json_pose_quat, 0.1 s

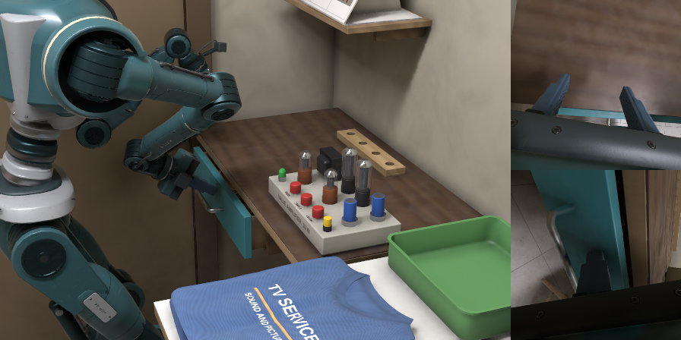R 372 51 746, 82 -10 -56, 56 -7 83, 0. L 464 171 904, 52 -11 -85, -22 -98 -1, 70. Base. Camera -286 -1537 1567, 40 82 -41, 90 -44 -1
{"right": {"position": [0.372, 0.051, 0.746], "rotation": [0.350, 0.663, 0.585, 0.309], "gripper": 0.000}, "left": {"position": [0.464, 0.171, 0.904], "rotation": [0.026, 0.956, -0.107, 0.272], "gripper": 0.070}, "base": [0.000, 0.000, 0.000]}

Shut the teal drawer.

{"right": {"position": [0.379, 0.049, 0.743], "rotation": [0.352, 0.664, 0.584, 0.307]}, "left": {"position": [0.465, 0.170, 0.904]}}
